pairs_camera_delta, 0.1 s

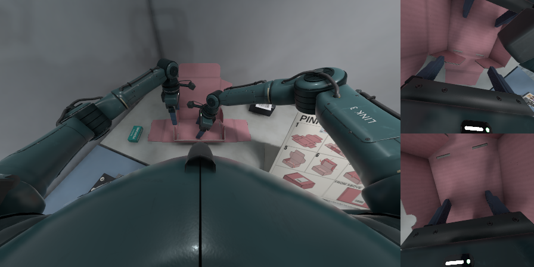R -10 -22 682, -35 53 77, -1 -83 56, 80. L -115 -90 634, 1 69 73, 1 73 -69, 102. Base. Head 0 56. Camera 569, 0 -56 -83

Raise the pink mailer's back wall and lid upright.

R: position x=+1 y=+8 z=+14 rotation rx=+0.7 ry=+0.4 rz=-0.2 grip=-1 | L: position x=-1 y=+19 z=+1 rotation rx=+1.9 ry=+0.0 rz=+0.0 grip=-3 | base forward=+0 left=+0 turn_left=+0.0
